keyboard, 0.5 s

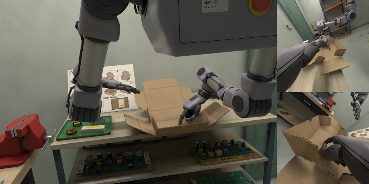R 226 412 918, -7 100 -1, -99 -8 -12, 0, tips 32 78 94, 26 109 121, 5 40 64, -11 37 59, -27 36 54. L -107 274 891, 27 95 -17, -93 21 -30, 27, tips 57 -103 75, 30 -142 98, 5 -150 106, -20 -140 103, -43 -117 91. Base. Camera 1268, -2 25 97, 100 8 0

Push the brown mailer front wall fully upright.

R> index 0 2 0 L> d89 f73 w31 k11 e6 l7 z2 thumb -1 1 -1 middle 0 -1 -1 ring 0 -2 -2 little -1 -3 -3
